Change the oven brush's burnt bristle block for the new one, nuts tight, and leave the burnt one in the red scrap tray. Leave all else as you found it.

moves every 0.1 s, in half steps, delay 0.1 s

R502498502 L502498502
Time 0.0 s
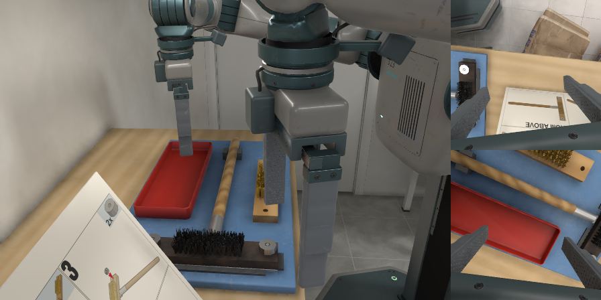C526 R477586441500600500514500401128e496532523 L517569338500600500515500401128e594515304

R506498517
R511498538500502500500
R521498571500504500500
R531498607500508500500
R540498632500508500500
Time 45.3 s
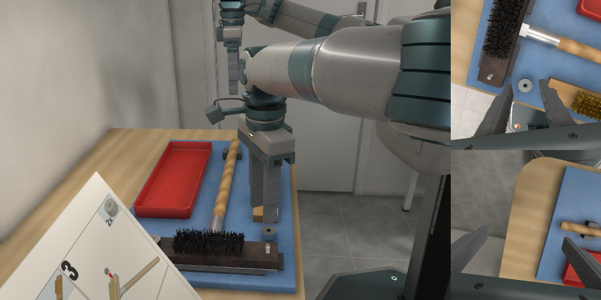C526 R504586531500600500495500400128e539542605 L514606402499600499472500596045e548524326

L406480476500632500500
L404486476500632500500
L402490476500634500500e467530522
L400494477500634502500e467528524
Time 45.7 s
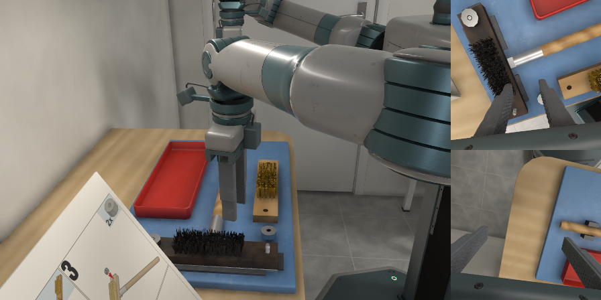C526 R504586531500600500495500400128e539542605 L500602399500600500540500591045e545530326

L400498477500634502500e467526526
L400500477502632502500e464528530
L402504476500632502500e462530533
L404508476500630502500e459532537
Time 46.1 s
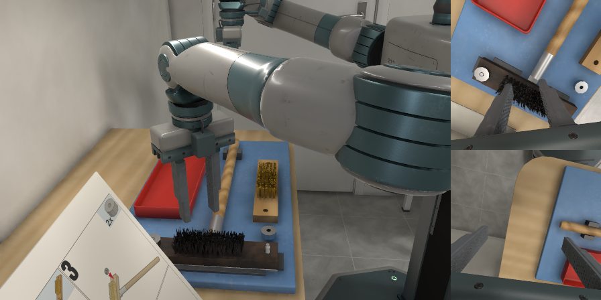C526 R504586531500600500495500400128e539542605 L485602396500600501590500544045e540534330

L410514479500630502500e461532537
L422522480500634502500e463534536
L437530484500640502500e470532531
L461542489500646502500
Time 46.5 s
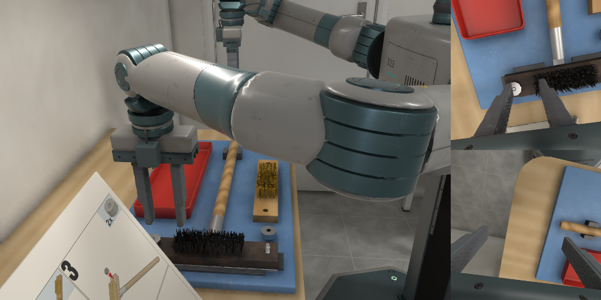C526 R504586531500600500495500400128e539542605 L470604392501600501597499476045e534538336

L481550494500646502500
L495548495500630502500
L498540498500606502500
L500524498500568502500
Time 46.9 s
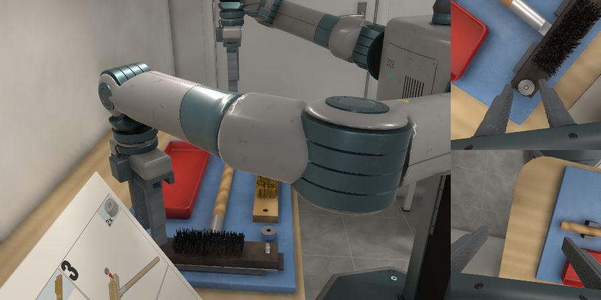C526 R504586531500600500495500400128e539542605 L465611391501600501555500416045e532544338

hold
hold
hold
L502500498500502500500
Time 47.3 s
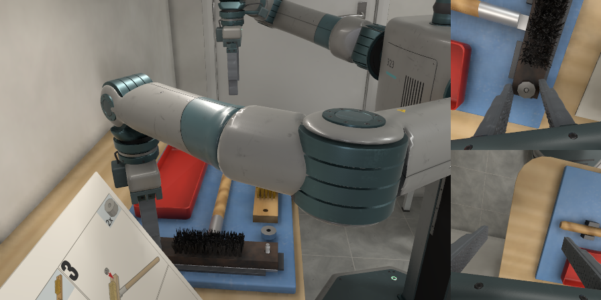C526 R504586531500600500495500400128e539542605 L465614391500600500528500404045e531546337

hold
hold
hold
L502498500500500500472
hold
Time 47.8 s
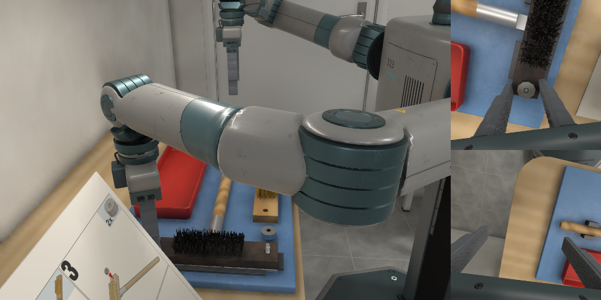C526 R504586531500600500495500400128e539542605 L465614391500600500528500404045e531547337

hold
hold
L502498500500490500500
L502498500500450500500
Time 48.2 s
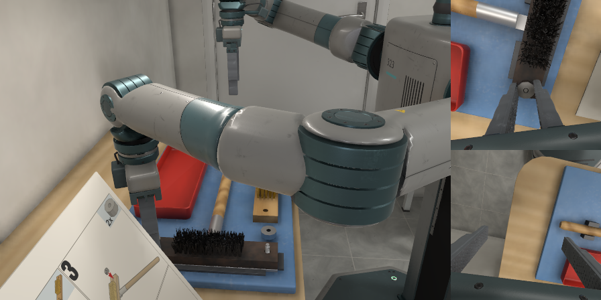C526 R504586531500600500495500400128e539542605 L465614391501600500528500404027e531547338

L502498500500408500500
L502496500500374500500e500492502
L502496500500358500500
L502496500500352500500
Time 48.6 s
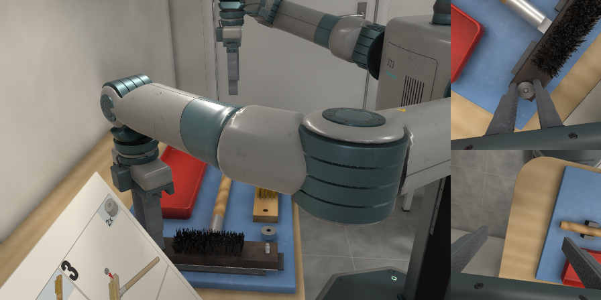C526 R504586531500600500495500400128e539542605 L465614391501600500567500426027e531546337

L502498500500348500500
L502498500500348500500e500488504
L502496500500348500500
L502496500500348500500
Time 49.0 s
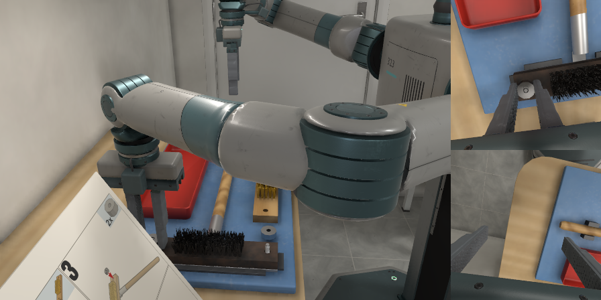C526 R504586531500600500495500400128e539542605 L465614391500600501600500496027e532545337

L502496500500348500500
L502496500500348500500
L502496500500348500500
L502496500500348500500e497484508
